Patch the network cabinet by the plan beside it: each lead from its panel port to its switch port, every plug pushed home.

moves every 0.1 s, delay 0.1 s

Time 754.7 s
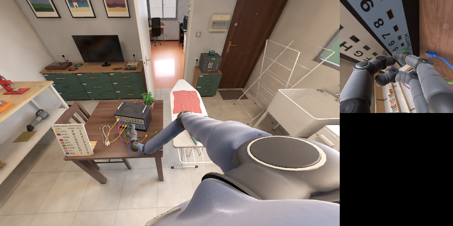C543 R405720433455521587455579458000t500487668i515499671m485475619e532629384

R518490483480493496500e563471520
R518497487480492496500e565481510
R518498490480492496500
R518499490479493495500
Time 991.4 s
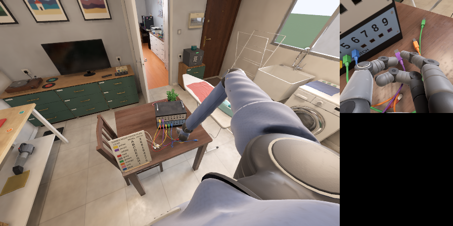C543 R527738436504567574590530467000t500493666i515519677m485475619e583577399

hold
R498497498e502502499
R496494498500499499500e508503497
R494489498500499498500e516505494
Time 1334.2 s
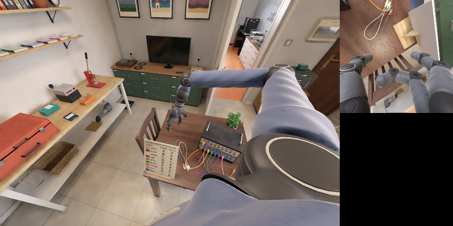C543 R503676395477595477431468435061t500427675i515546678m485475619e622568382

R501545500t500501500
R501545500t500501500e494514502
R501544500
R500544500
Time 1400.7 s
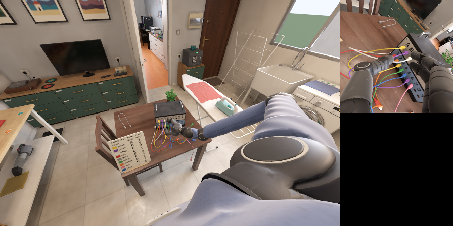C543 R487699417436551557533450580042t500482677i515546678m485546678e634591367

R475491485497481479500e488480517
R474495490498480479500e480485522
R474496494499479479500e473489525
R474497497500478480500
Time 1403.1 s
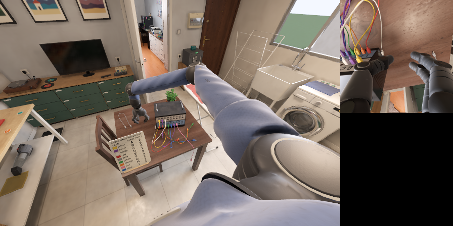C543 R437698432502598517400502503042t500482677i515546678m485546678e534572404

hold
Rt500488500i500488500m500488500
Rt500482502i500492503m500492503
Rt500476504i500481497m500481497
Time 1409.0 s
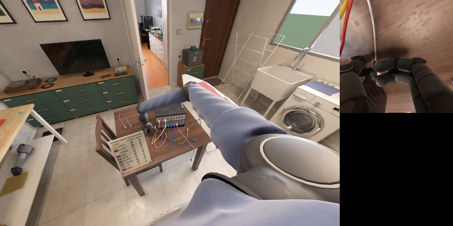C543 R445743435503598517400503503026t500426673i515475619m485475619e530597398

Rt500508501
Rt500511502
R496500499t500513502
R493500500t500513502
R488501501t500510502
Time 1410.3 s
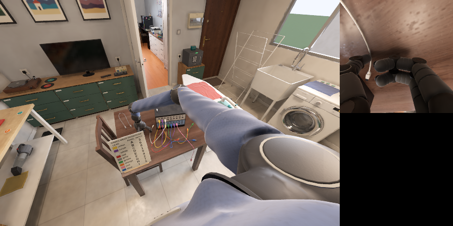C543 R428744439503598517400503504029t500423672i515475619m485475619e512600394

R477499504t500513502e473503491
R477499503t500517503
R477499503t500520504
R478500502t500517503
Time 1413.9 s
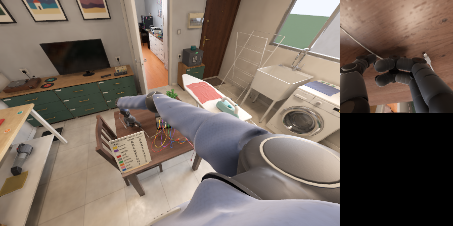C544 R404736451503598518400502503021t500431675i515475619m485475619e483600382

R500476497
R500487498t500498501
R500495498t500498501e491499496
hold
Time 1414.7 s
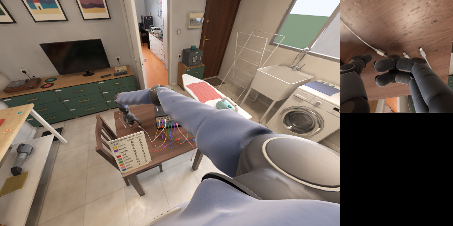C543 R404730451503598517400502503027t500425676i515475619m485475619e485595385

Rt500503500i500502508
Rt500515503i500507513
Rt500525504i500507513
Rt500525503i500508512
Rt500523501i500509512
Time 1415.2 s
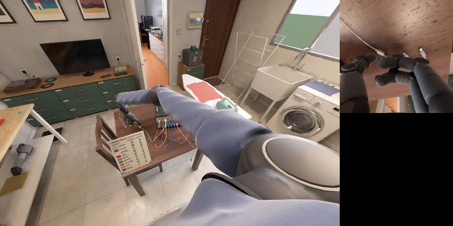C543 R404730451503598517400502503012t500443679i515481631m485475619e485595385

Rt500515500i500510512
Rt500510499i500510511
Rt500506498i500508509
Ri500506508
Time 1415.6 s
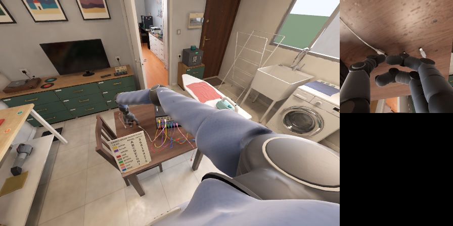C543 R404730451503598517400502503000t500462679i515491645m485475619e485595385

Rt500503498i500504506
Rt500504498i500503506
Ri500503505
R500495498t500504498i500503505
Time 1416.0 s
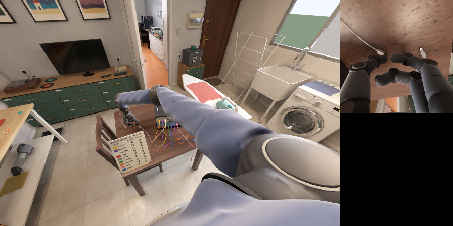C543 R404730451503598517400502503000t500467676i515497654m485475619e485595385

R500477498t500504498i500503505
R501456499500499500500i500503505
R502441500500495502500t500503498i500503505
R503437498500490504500t500503498i500503505e533461523
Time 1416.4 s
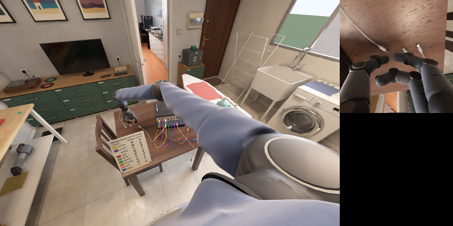C543 R405715451501598518400501500000t500471674i515501661m485475619e494585392

R504438499501483506500t500503498i500503505e541460523
R504442499501478507500t500504498i500503505e545464520
R504451499502474507500t500504497i500503504e546470516
R504459499504472507500t500504497i500504504e544474513
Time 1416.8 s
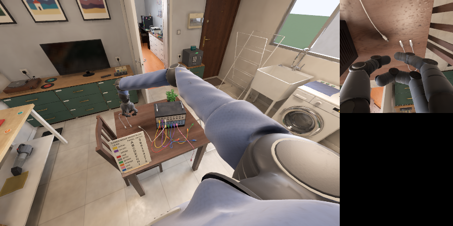C543 R406692451487597519405493471000t500476671i515505667m485475619e513569401

R504466499506472507500t500504497i500504505
R505471499507471507500t500503498i500504504
R505476499508471506500i500504504
R505480499510471505500i500504504
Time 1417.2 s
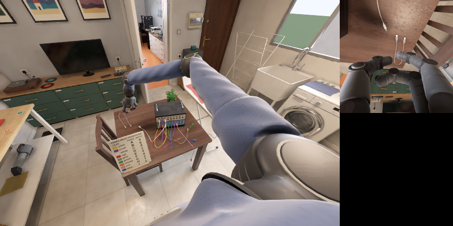C543 R407680451470593520425490434000t500480668i515509672m485475619e531560405

R505486498512471504500i500504504
R505491499513472503500i500504504e526491501
R504495499514473502500i500504503
R504499499514473501500
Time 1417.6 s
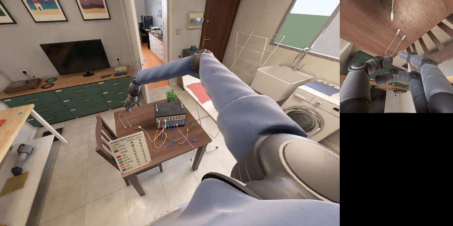C543 R408678451458588522459503409000t500480668i515515677m485475619e542557406

R506503498515474500500
R505501499516474500500
R505502498518475499500e510496501
R505502499518475498500
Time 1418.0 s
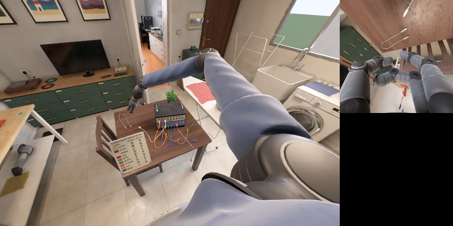C543 R411678451450583524495525403000t500480668i515516678m485475619e548554406

R504501498519476497500
R504500499519476496500
R505503498520477495500e509508500
R504503498520478495500e508509500
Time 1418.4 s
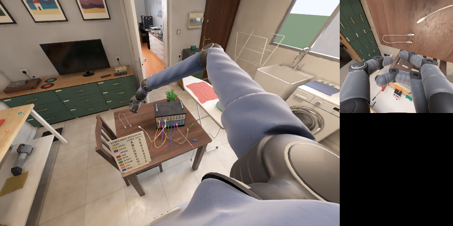C543 R413678452445579528530550419000t500480668i515516678m485475619e551552406

R505503498520478494500e509510500
R504501499521479493500e508510500
R505502499521480492500e505507500
R504502498521480491500
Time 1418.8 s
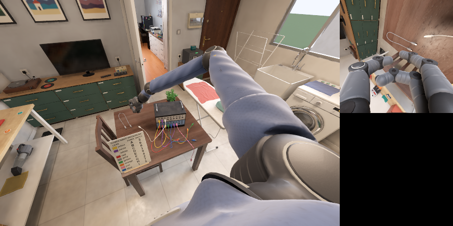C544 R415680451443575534557565450000t500480668i515516678m485475619e554554405

R503502498522481490500e503509500
R504508497522481489500
R505514498522482488500
R504517499522483487500e501525499
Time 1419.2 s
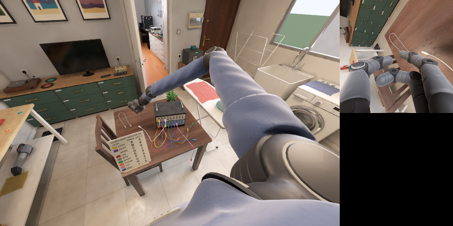C543 R416683452444572541576565491000t500480668i515516678m485475619e553554405

R503525498522484486500e501534499
R506532498521486486500e496535498
R503538498521487485500e486532498
R504545498520488485500e482536497
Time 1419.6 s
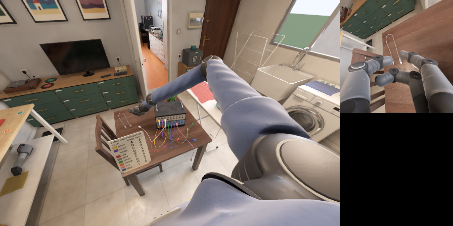C543 R418697452449569551586545526000t500480668i515516678m485475619e551568405

R504553498517490486500e478540495
R504558497513493489500e472538494
R503557498508496493500
R502555498504498497500
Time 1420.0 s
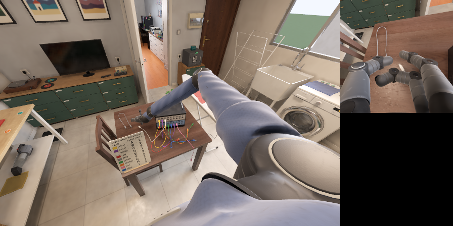C543 R420721452453567558587524543000t500480668i515516678m485475619e541583403

R502545498e491544489
R502535498e498540489
R502520499e498524493
R500507499e498512496
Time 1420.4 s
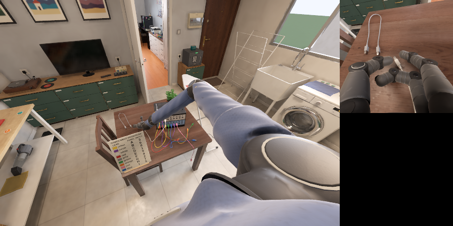C543 R420736452453566559587523544000t500480668i515516678m485475619e538596399

Re499506498
hold
hold
hold
R500506496499501497500
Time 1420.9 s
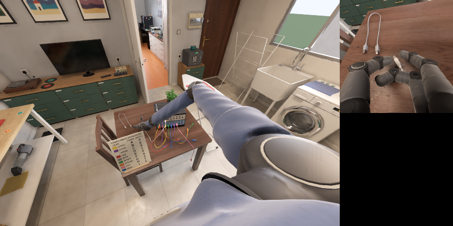C543 R420737452453566559587523544000t500480668i515516678m485475619e539597399

R500514494497502495500
R499515495498502496500
R499511498
R498506499
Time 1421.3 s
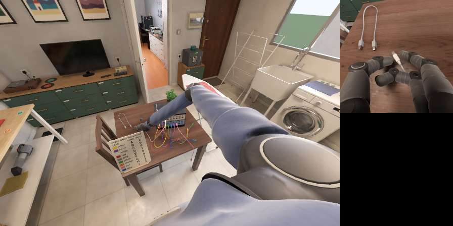C543 R420742451458570558589520541000t500480668i515516678m485475619e535600398

R498502500
R498499500
R498498500
hold
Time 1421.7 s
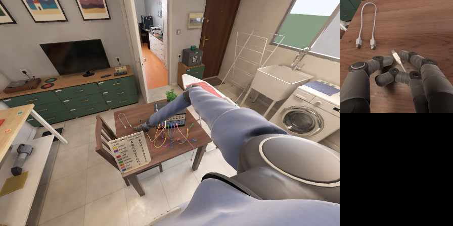C543 R420744451458570558589519541000t500480668i515516678m485475619e534601397

hold
hold
R499501500
R499503500499499501500
R499502500
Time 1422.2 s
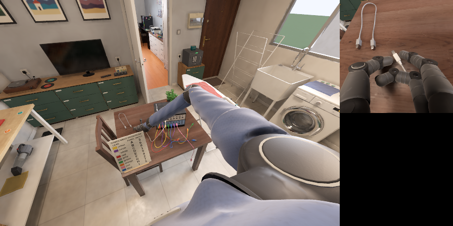C543 R419745452458570558589520541000t500480668i515516678m485475619e533602397

R500499500500500500500
Ri500501501
Rt500500501i500502502
hold
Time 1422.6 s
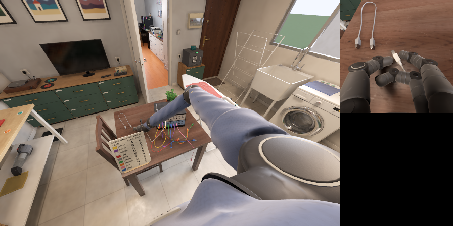C543 R419745452457570557589520542000t500480669i515516678m485475619e533602397

R500500499i500503502
R500501499i500504502
hold
Rt500501497i500506501
Ri500507501
Rt500500499i500508501
R500501498
Ri500508502
R500502498t500500501i500508503
Rt500500501
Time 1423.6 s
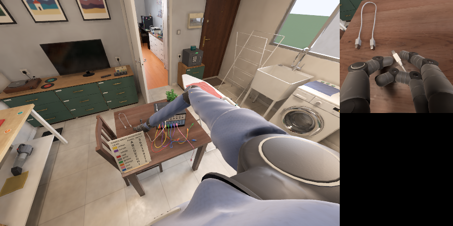C543 R419745452457569558589520542000t500480668i515517677m485475619e533602397

Ri500506503
Ri500504503
Rt500501499i500502503
Rt500511496i500489498
Rt500514495i500483492
R499502498t500507499i500484492
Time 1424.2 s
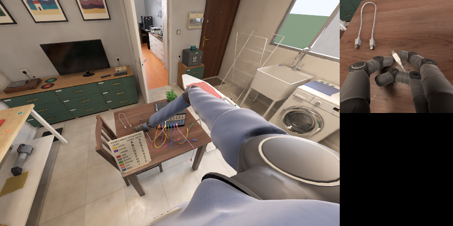C543 R419745452457569558589520541000t500485666i515512677m485475619e533602397

Rt500507499i500486493
Rt500509498
Rt500512496
Rt500513494
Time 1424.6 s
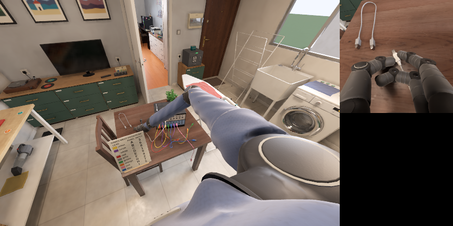C543 R419745452457570557589521542000t500487667i515511676m485475619e533602397

Rt500514493
Rt500513493
hold
Rt500511493
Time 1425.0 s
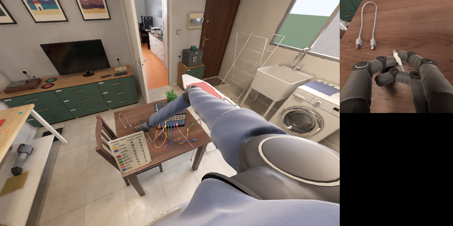C543 R419745452457570557589521542000t500488667i515513677m485475619e533602397

Rt500511494
Rt500510494
hold
R502501499
R502500499t500509494
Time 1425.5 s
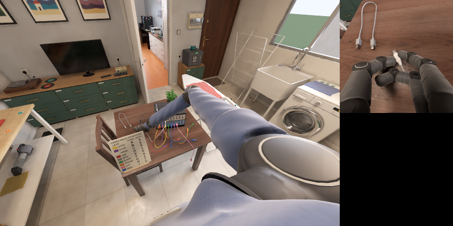C543 R419745452457570557589521542000t500488666i515512676m485475619e533602397

R502498498
R502495498
R501492498
R501490498t500510494
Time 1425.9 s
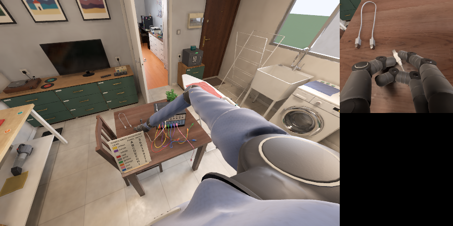C543 R420744451457570557589520542000t500488666i515512676m485475619e534601397

R501490497
R502490497
R501490498
R501491498
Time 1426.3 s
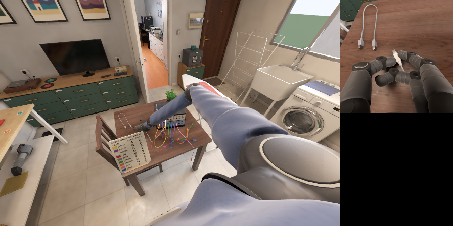C543 R420741451457570557589520542000t500488666i515512676m485475619e536599398

R500492498
R501494498
hold
hold
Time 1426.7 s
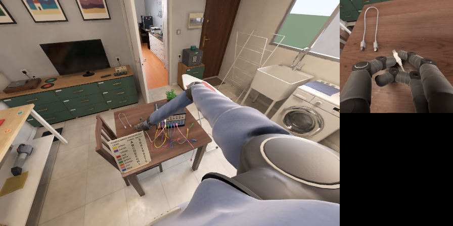C543 R421739450457570557589520542000t500488666i515512676m485475619e537597399

hold
R502495497
R504491494499501500500
R508485490499502501500
R512479486498502501500
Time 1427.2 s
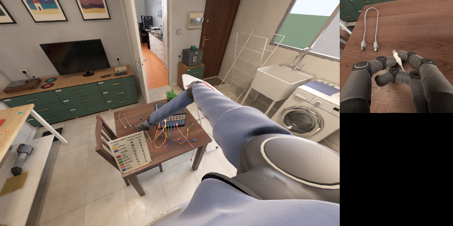C543 R422737449458570557589521541000t500488666i515512676m485475619e541595399

R515473483497502501500
R517470482497503502500
R519471480497503502500
R520472480497503502500
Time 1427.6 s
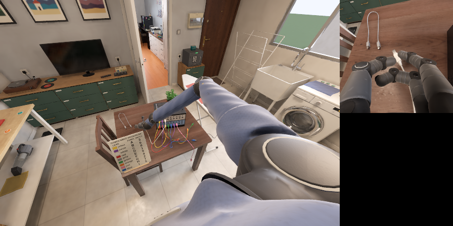C543 R429726442458571556590525536000t500488666i515512676m485475619e552588401

R521472480497505502500
R523474479497506502500e526488500
R524476479498507502500
R525477479498507502500
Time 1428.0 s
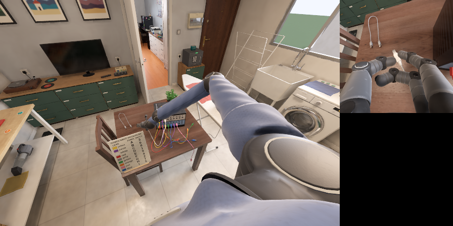C543 R438715434460572556591529528000t500488666i515512676m485475619e565582402

R525478479498508502500
R526479479498508502500
R527480479498508502500
R528480480498508503500
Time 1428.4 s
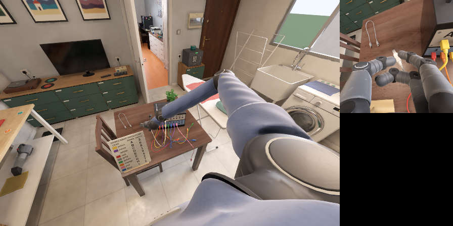C543 R449706426464573558593532517000t500488666i515512676m485475619e577580400

R531483481498508503500e529494493
R533485483498508503500
R534488486498508503500
R536491487497508503500
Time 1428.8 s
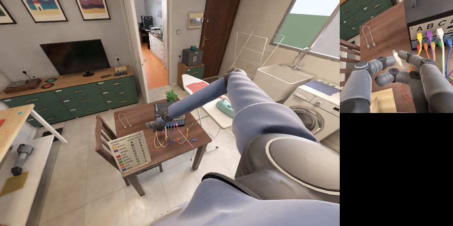C543 R463699419467573560593537505000t500488666i515512676m485475619e590578396

R536493489498508504500
R537494491498508504500
R538496492498508504500
R538496493498508504500e535494483
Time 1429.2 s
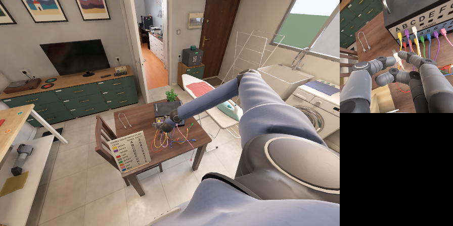C543 R478697415470573561590543493000t500488666i515512676m485475619e605576390

R539500495498508504500e535494482
R538503498499508505500e535497480
R538507500499507505500e536499478
R537510503499505506500e535497478
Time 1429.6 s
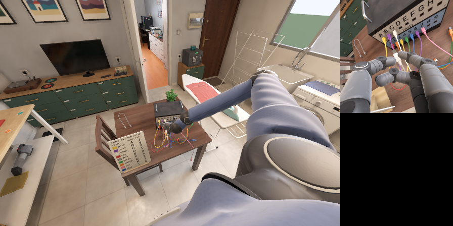C543 R495698414473573562586548481000t500488666i515512676m485475619e619575383

R536513505498505506500
R534515506499505506500
R532518508499505507500
R531521510499505507500
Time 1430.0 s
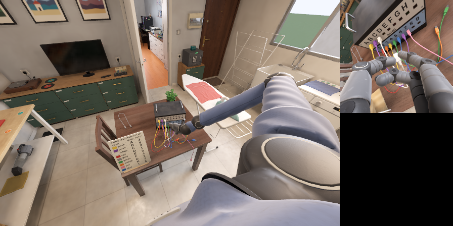C543 R509704417471572563580554473000t500488666i515512676m485475619e630575375

R527524511499504507500
R524527512499503506500
R519529515499502506500
R515529516499501507500e495509502
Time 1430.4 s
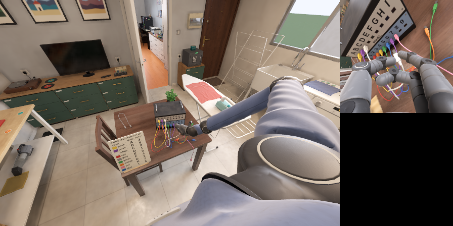C543 R520715422468571563572561468000t500488666i515512676m485475619e632578372

R512526515498501512500
R510521515497501519500
R509515514496500525500
R507508513496500529500
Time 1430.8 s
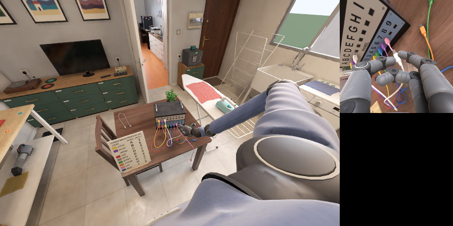C543 R525726429455565561557574464000t500488666i515512677m485475619e632582371

R505505511495500531500
R503504511495500532500e487531501
R502504511496500532500
R500503511496500531500
